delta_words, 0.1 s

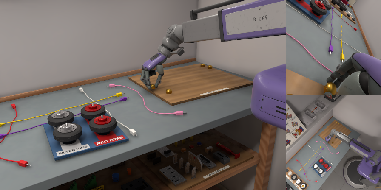R 27 413 1139, 0 100 0, -96 0 -26, 16, tips 15 32 121, 24 63 123, 6 64 122, -8 30 74, -16 31 65. Base. Camera 447, -1 37 93, 100 3 0

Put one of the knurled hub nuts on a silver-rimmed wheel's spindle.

R left 9 up 32 near 15 ccw 3 close 15t501514495i499492498m500492497r500499496l501499496
